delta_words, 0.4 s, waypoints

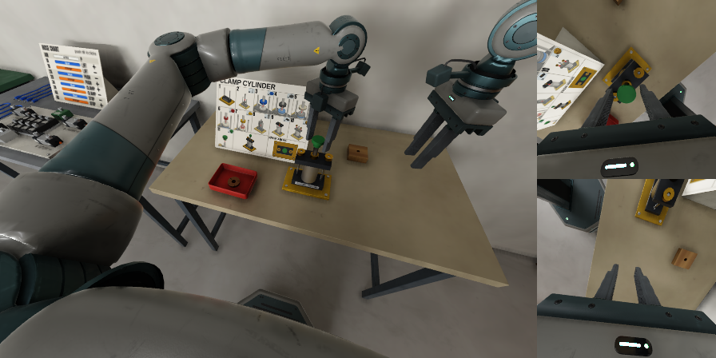R 370 327 332, 0 100 0, 13 0 99, 36. L 153 373 447, 0 100 0, 58 0 -81, 60. Base. Head 16 51. Camera 586, 0 78 63, 100 0 0

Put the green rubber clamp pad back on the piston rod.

R right 0 tipaway 0 L left 2 up 26 tipaway 0 B500500500 E500500
